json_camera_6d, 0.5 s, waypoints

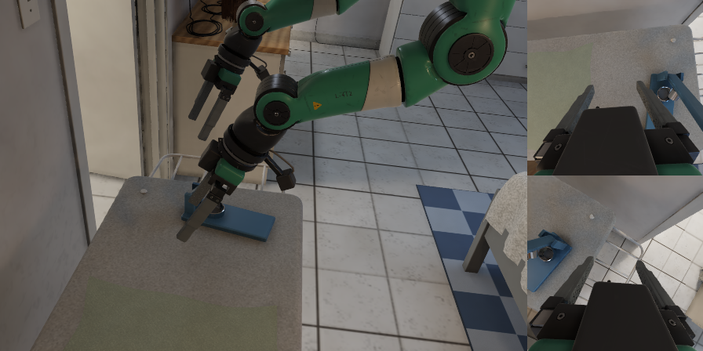R -137 -109 1007, -48 80 37, -34 -55 76, 80. L -116 63 761, -56 67 49, 7 -55 83, 80. Base. Camera 1471, 9 -82 -56
{"right": {"position": [-0.137, -0.109, 1.007], "rotation": [-0.810, -0.242, -0.534, -0.337, -0.552, 0.762], "gripper": 0.080}, "left": {"position": [-0.116, 0.063, 0.761], "rotation": [-0.827, -0.499, -0.261, 0.073, -0.555, 0.829], "gripper": 0.080}, "base": [0.000, 0.000, 0.000]}

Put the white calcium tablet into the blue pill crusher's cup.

{"right": {"position": [-0.140, -0.109, 1.004], "rotation": [-0.809, -0.245, -0.534, -0.337, -0.551, 0.763], "gripper": 0.080}, "left": {"position": [-0.118, 0.064, 0.758], "rotation": [-0.825, -0.501, -0.261, 0.074, -0.553, 0.830], "gripper": 0.080}, "base": [0.057, 0.086, 0.000]}
